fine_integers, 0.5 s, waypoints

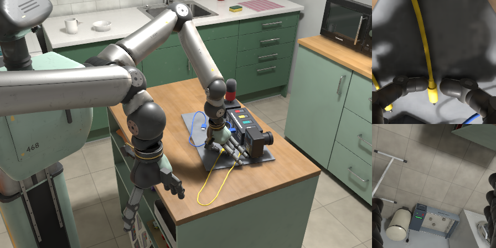R 484 36 281, 0 0 -100, 0 100 0, 126, tips 0 -75 145, 23 74 147, 0 74 147, -23 74 147. L 282 597 9, 2 22 -98, -100 -9 -4, 12, tips 0 16 128, 23 -103 129, 0 -14 130, -23 -100 131. Base. Camera 946 -376 900, -55 63 -54, 76 65 0
48369,3584,28085,-2,-31398,26,12610,0,-7530,14509,2303,7362,14674,0,7362,14674,-2303,7362,14674,28240,59714,950,-21917,19914,1976,1181,0,1570,12787,2303,-10266,12889,0,-1380,13026,-2303,-10048,13113,0,0,0

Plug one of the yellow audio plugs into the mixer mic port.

48423,3633,28066,1,-31410,11,12610,0,-7528,14510,2303,7360,14675,0,7360,14675,-2303,7360,14675,28297,59760,835,-21934,19858,1950,493,0,1336,12826,2303,-10251,12920,0,-856,13090,-2303,-10279,12898,2,-1,1
